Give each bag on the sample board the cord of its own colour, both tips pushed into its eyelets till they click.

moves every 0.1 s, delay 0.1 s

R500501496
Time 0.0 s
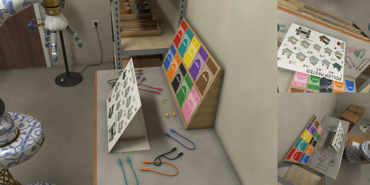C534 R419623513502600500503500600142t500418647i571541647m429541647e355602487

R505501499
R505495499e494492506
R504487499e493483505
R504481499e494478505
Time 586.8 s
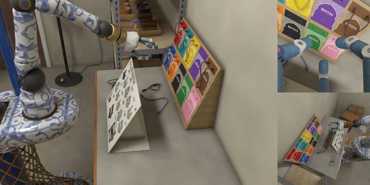C534 R513643550582551524522510403044t500470647i526515647m474515647e396572508

R487499488496496504500e485499504
R487499488497496504500e486499500
R483499486496495506500e482499500
R474500476491493511500
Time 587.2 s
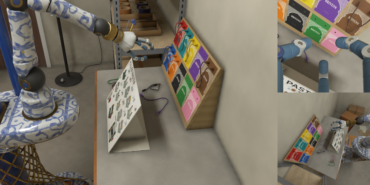C534 R507642546577558527528506404044t500470647i526515647m474515647e389571510

R466502470487490516500
R466509471484488522500
R474519477480487528500
R488531487476486533500
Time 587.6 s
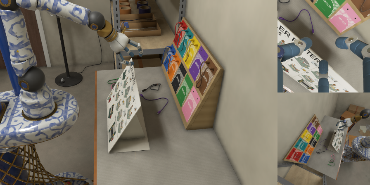C534 R493646535554581523544496410044t500470647i526515647m474515647e380571512

R500536495477487532500
R505530497485492521500
R502520500493496509500
R499509501
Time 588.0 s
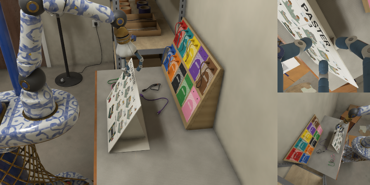C534 R491660531518598504560492420044t500470647i526515647m474515647e404573506

hold
hold
hold
hold
hold
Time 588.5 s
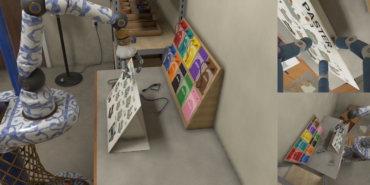C534 R490661532517598503561492421044t500470647i526515647m474515647e406574505

R500500499
hold
hold
R502511501499500500500
R503522502
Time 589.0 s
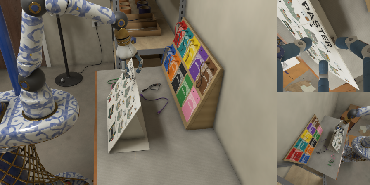C534 R491662531518598503561491421044t500470647i526515647m474515647e406574505

R504523502
R503520501
R502518500
R502516500500500500500
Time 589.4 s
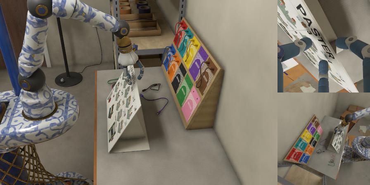C534 R492672532517598502561491421044t500470647i526515647m474515647e412576504

R501510500
hold
hold
Rm501501500
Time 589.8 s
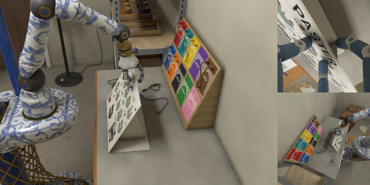C534 R492675532517599502560491421044t500470647i526515647m473514647e414577504

Rt500503500i497499500m504499500
Rt500505500i495497500m506498500
Rt500505500
Rt500505500i495497500m506498500
Rt500505500i495497500m506497499
Rt500505500i495497500m507497499
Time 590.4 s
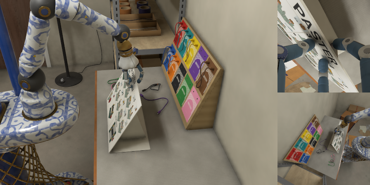C534 R492675532517598502560491421034t500476647i521512647m477512647e414577504

Rt500505500i495497500m507497499
Rt500505500i495497500
Rt500505500i495497500m506498500
Rt500505500i495497500m506498500
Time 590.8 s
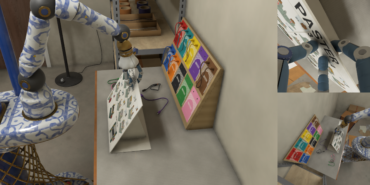C534 R492675532517598502560491421021t500482647i516509647m483509647e414577504

R501500500t500506500i495497500m506498500
Rt500506499i499500499m507497499
Rt500506500m507497499
Rt500507499i499499498m507497499
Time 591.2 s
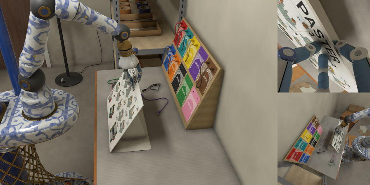C534 R492675532517599502561491421014t500487647i514508648m486507648e414577504

Rt500506500m507497499
Rt500506499m507497499
Rt500505497i492495496m507498496
Rt500511493i482490491m515493490
